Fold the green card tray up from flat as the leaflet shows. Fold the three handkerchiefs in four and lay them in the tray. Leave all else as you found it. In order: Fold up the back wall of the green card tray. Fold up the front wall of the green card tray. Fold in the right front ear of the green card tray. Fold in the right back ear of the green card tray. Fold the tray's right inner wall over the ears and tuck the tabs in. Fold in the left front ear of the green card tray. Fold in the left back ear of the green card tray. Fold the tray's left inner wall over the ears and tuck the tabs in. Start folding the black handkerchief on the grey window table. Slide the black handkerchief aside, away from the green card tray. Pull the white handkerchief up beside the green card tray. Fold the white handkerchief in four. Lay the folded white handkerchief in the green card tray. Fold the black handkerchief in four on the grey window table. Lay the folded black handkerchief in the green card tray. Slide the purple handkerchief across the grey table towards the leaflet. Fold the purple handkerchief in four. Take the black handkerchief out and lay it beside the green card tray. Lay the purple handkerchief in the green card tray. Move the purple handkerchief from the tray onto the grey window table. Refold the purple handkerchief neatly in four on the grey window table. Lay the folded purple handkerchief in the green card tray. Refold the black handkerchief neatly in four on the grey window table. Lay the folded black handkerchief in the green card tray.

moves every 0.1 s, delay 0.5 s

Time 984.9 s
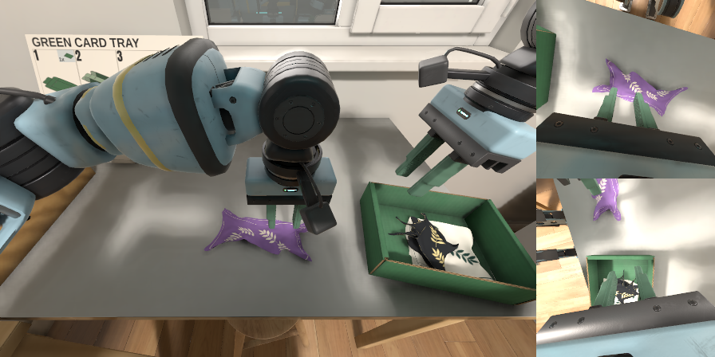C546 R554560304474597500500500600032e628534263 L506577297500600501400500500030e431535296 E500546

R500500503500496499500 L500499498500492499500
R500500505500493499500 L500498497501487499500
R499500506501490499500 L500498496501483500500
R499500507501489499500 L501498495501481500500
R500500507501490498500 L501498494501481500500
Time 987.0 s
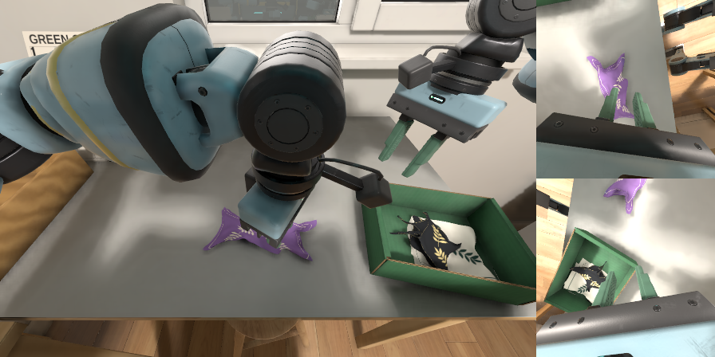C546 R553559313484598492446498584035e618534273 L505573289500600507449506414027e428527294 E500546

R494504501500490499500 L501501497502482498500
R492503501500489500500 L501501497501482498500
R492503501500489500500 L502501497501481499500
R493504501500490499500e492496505 L502501497501481499497
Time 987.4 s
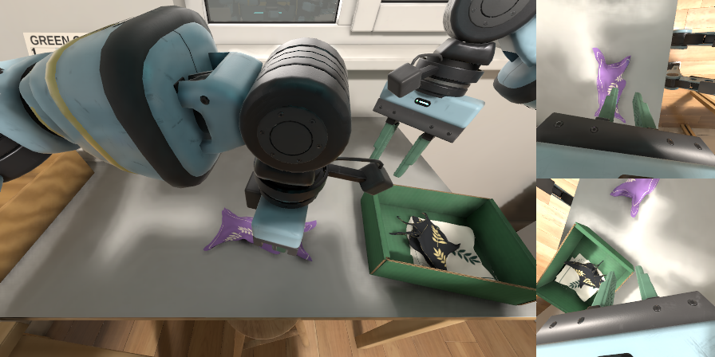C546 R550561315486599490433498574035e615532275 L506573288500600508476508403027e429526294 E500546

R492505501500490499500e493494504 L502501497501482498500
R491506500500490500500 L502502497501482498500
R490507499500490500500 L503503498501481498500
R490507498500490500500 L505503500501481498500
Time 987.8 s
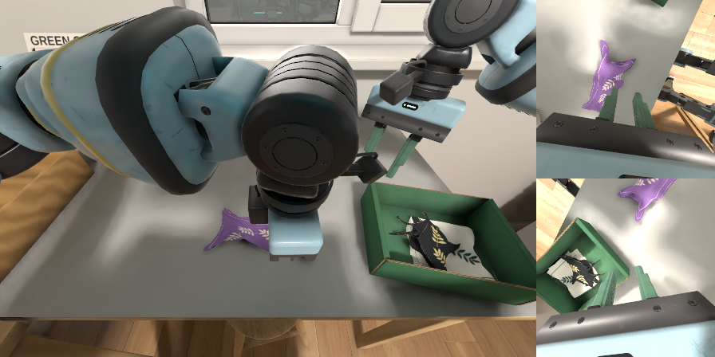C546 R547562315489599488422499563035e612532278 L506574286501599511504511401027e430525294 E500546

R489508497500489500500 L506505500501482497500e504498500
R488509496501489500500 L506506500500482497500e504498500
R488509496501490500500 L506505500500482497500
R488509497500490500500 L506506500501481498500
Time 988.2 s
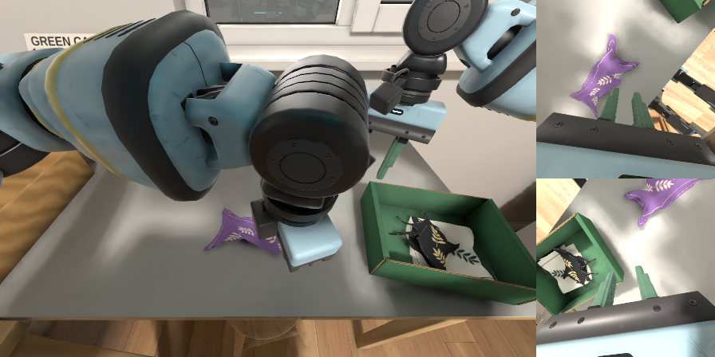C546 R544565316492599486413500550035e609531280 L507574285500599512532512406024e432524294 E500546

R488509497500490500500 L506506500501481498500
R488508497500490500500 L506505500501482497500
R488508496500489500500 L506505500501482497500
R488509496500489500500 L506505500501481497500
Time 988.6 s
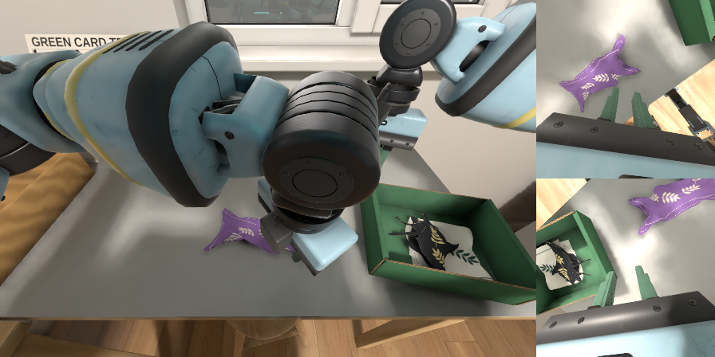C546 R539569315494599486406499535035e606533283 L509577285500599513557511419024e434524294 E500546

R488510495500490500500 L506505501501481497500
R488511495500491500500 L505505501501482498500e505497499
R487512493501492500500 L505506501500482498500
R488513491501495500500 L506507501500481497500
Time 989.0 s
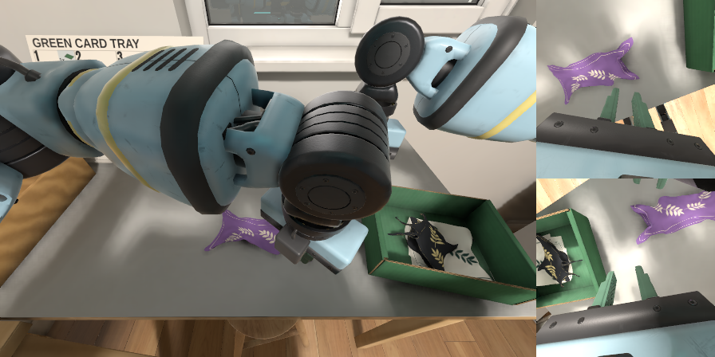C546 R534573313496599485402500520035e602535285 L512580285500599514578509438024e436525295 E500546

R488514490501498500500 L505509503500481497500
R488516489 L504511503499482497500
R490514490501500500500e495503502 L503509503499486498500
R493510492 L502506503499490498500
